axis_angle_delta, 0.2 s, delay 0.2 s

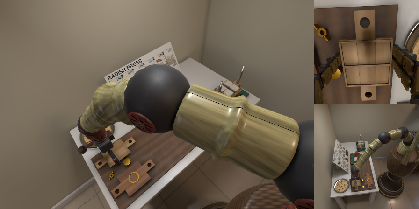R 376 613 27, 0 1 -100, 78 62 0, 101. Camera 47 335 801, 62 6 -78, -1 -100 -8

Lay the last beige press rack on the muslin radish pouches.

position: 0.1 -0.3 1.6; gripper: 8.8
